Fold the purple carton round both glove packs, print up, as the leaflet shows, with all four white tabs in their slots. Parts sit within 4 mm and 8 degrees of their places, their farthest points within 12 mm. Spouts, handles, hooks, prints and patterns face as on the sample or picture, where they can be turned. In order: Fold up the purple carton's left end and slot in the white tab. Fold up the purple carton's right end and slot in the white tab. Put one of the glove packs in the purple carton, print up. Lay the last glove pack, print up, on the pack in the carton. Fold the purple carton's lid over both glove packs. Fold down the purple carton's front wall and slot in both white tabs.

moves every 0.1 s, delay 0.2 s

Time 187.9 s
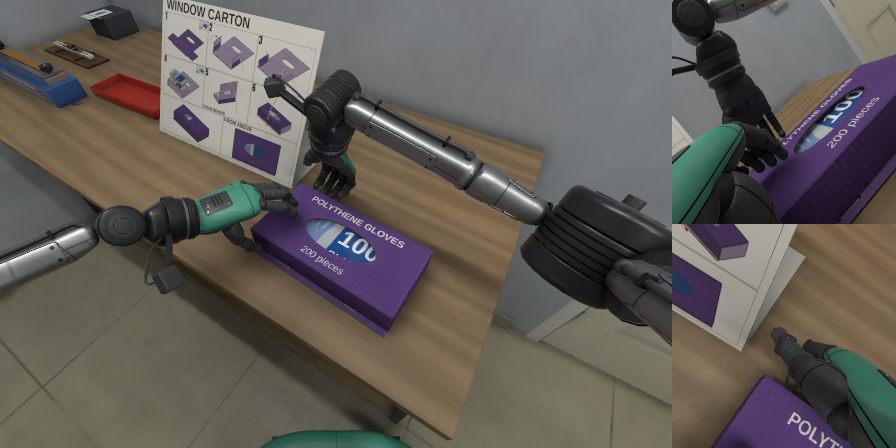C551 R488608352461587469542546578000t565596580i523580605m505584611r486578606l468568591e563564293 L474607332541587526426549454074t515498624i521409626m504408626r487409622l473410609e380562248 E500544

R508492502500497500500 L498490494500503499500t500504500i500496500m500497500r500496500
R512476500500497500500 L493480493500506499500t500508500i500492500m500492500r500492500l500492497
R515461496501498499500 L488473497500509500500t500511498i500490498m500489499r500492500l499490495
R524455490505497496500 L479470511500511500500t500515496i500486495m500484497r500485497l500491495
R533459486509497493500 L471472526500512499500t500516493i500485492m500486494r500487495l500489493
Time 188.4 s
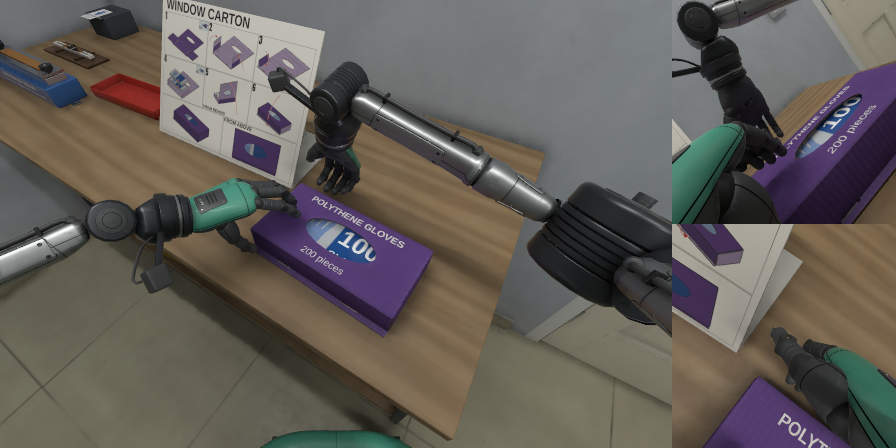C551 R491602352462587468539546580000t565596580i523580605m505584611r486578606l468568591e566562294 L472601330544587524424550459089t515505625i521401626m504402626r487401622l473401605e378560246 E500544

R540466482512496491500 L468472534500513499500t501517491i500482490m500487492r500481489l500487490
R543471481513495490500e543487489 L469474534500512500500t500516489i500478485m500484488r500482488l498485487
R545474480514494490500 L476479526500510500500t499513489i500484486m500488491l497485485
R543475481513495490500 L484486517499506500500t500507493m500489492r500492493
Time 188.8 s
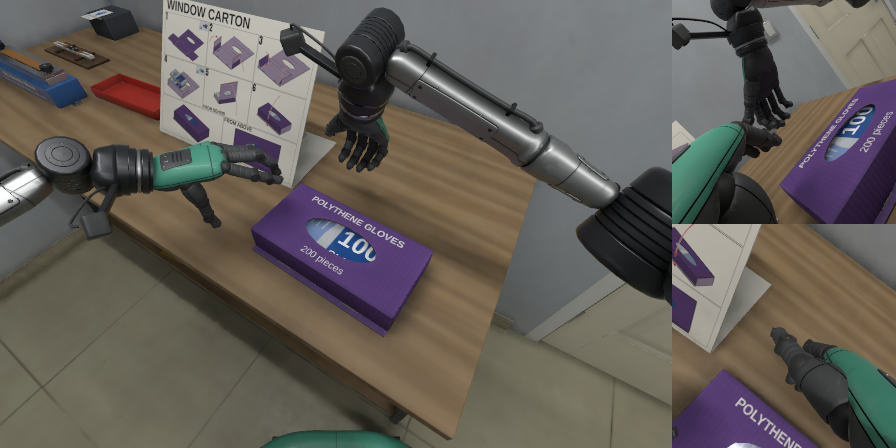C551 R507585346474595481538528588000t565596580i523580605m505584611r486579606l468568591e581557291 L459589341548586515417550474096t515528614i521380616m504380616r487378612l473387596e382562254 E500544

R534481484510496491500 L492493508499503500500t500503496r500496496
R523486489507497494500 Lt500502498l499497496
R512493494 Lt500501499l499497496
hold
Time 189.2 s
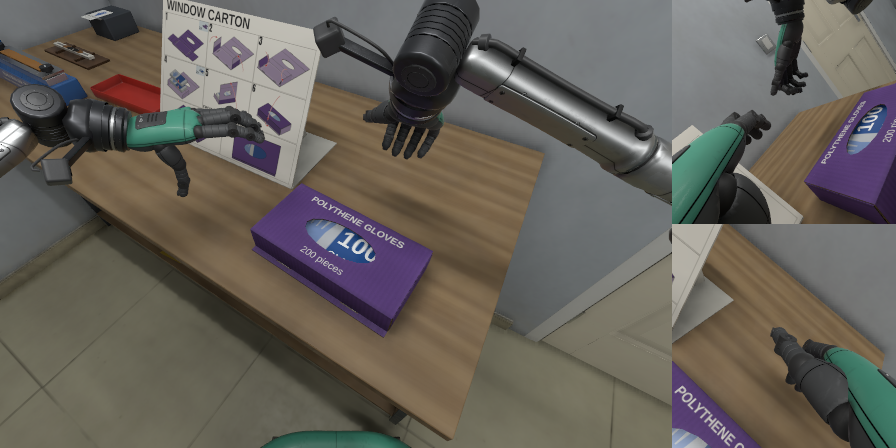C551 R522577340486599495535510593000t565596580i523580605m505584611r486579606l468568591e594553286 L455585346549586512416550479096t515536607i521370607m503370608r487370605l470378587e385563259 E500544

hold
R500500500500500499500
R500500500
hold
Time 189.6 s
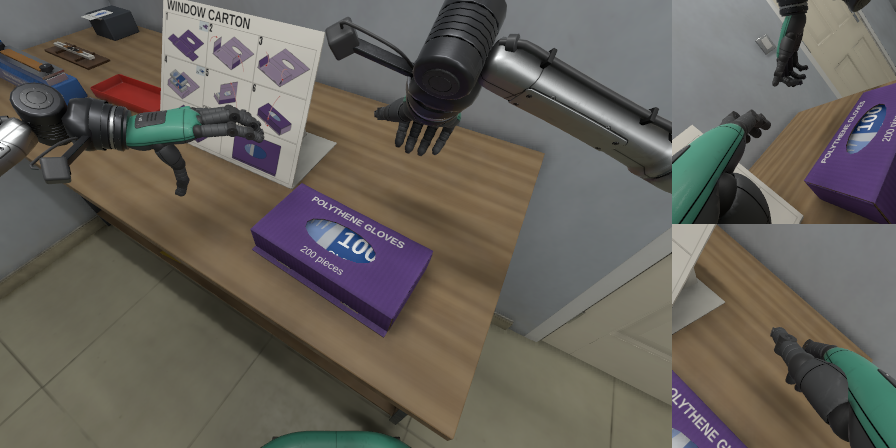C551 R523577339487599495535509593000t565596580i523580605m505584611r486579606l468568591e595553285 L455585346549587512416550479096t515536606i521370607m503370608r487370605l470378587e385563259 E500544

hold
hold
hold
hold
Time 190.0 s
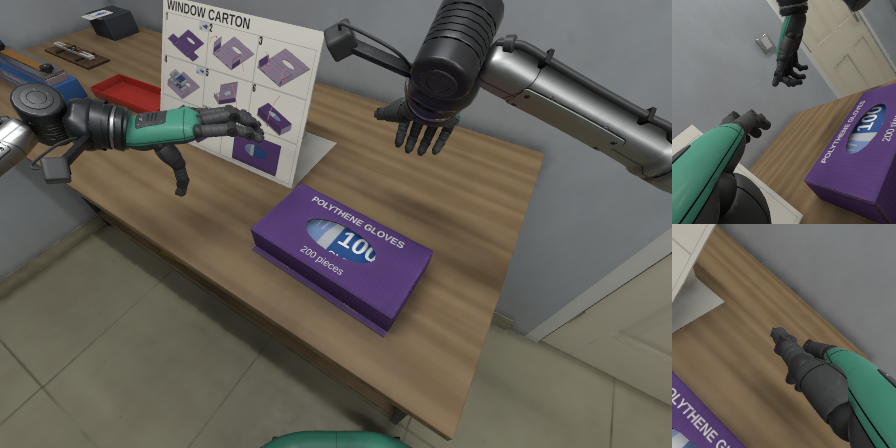C551 R523577340488599496535509593000t565596580i523580605m505584611r486579606l468568591e595553285 L455585346549587512416550479096t515536606i521370607m503370608r487370605l470378587e385563259 E500544

hold
hold
hold
hold
